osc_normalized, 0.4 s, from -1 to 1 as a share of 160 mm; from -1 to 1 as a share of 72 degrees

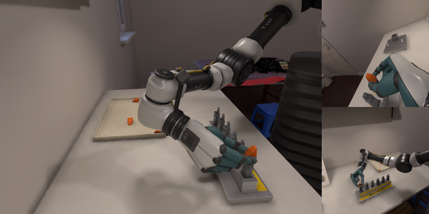R 526 -184 102, -55 73 -40, 79 62 4, 6, tips 16 32 124, 16 61 125, 6 45 63, -10 43 55, -22 42 50. Base. Camera 867 -147 366, -73 -53 -44, -57 82 -4

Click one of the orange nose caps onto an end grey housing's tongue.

[0.003, -0.001, 0.049, 0.000, 0.000, 0.000, 1.00, 0.001, -0.008, 0.001, -0.001, 0.001, 0.001, 0.000, 0.000, 0.000, 0.000, 0.000, 0.000, 0.000, 0.000, 0.000, 0.000, 0.000, 0.000]
